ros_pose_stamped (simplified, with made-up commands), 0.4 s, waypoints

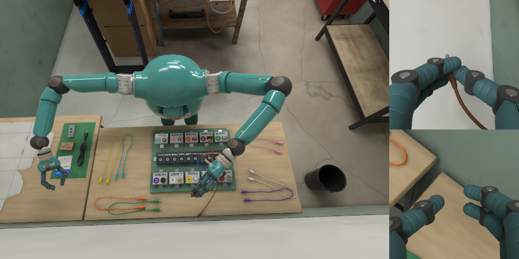R 525 -601 968, 80 15 -58, 47 -77 44, 21, tips 0 -20 146, 12 19 147, -12 18 146. L 594 113 1184, 66 -69 -29, -42 -3 -91, 0, tips 0 8 144, 12 -1 144, -12 -14 147. Base. Camera 644 110 1951, -38 1 -93, 3 100 -1
right_pose: {position: {x: 0.5254, y: -0.6010, z: 0.9677}, orientation: {x: 0.825, y: 0.331, z: 0.449, w: 0.088}}
right_gripper: {position: 0.0211}
right_thumb: {thumb_x: 0.0000, thumb_y: -0.0199, thumb_z: 0.1456}
right_index: {index_x: 0.0115, index_y: 0.0188, index_z: 0.1467}
right_middle: {middle_x: -0.0115, middle_y: 0.0179, middle_z: 0.1461}
left_pose: {position: {x: 0.5938, y: 0.1132, z: 1.1843}, orientation: {x: -0.416, y: 0.686, z: -0.583, w: 0.130}}
left_gripper: {position: 0.0000}
left_thumb: {thumb_x: 0.0000, thumb_y: 0.0080, thumb_z: 0.1437}
left_index: {index_x: 0.0115, index_y: -0.0005, index_z: 0.1442}
left_middle: {middle_x: -0.0115, middle_y: -0.0137, middle_z: 0.1467}
base: {forward: 0.0000, left: 0.0000, turn_left: 0.000}

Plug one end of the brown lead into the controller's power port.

right_pose: {position: {x: 0.5254, y: -0.6011, z: 0.9673}, orientation: {x: 0.825, y: 0.331, z: 0.449, w: 0.088}}
right_gripper: {position: 0.0212}
right_thumb: {thumb_x: 0.0000, thumb_y: -0.0199, thumb_z: 0.1455}
right_index: {index_x: 0.0115, index_y: 0.0189, index_z: 0.1467}
left_pose: {position: {x: 0.5881, y: 0.0759, z: 1.3032}, orientation: {x: -0.405, y: 0.597, z: -0.626, w: 0.296}}
left_gripper: {position: 0.0003}
left_thumb: {thumb_x: 0.0000, thumb_y: 0.0010, thumb_z: 0.1408}
left_index: {index_x: 0.0115, index_y: 0.0013, index_z: 0.1432}
left_middle: {middle_x: -0.0115, middle_y: -0.0034, middle_z: 0.1425}
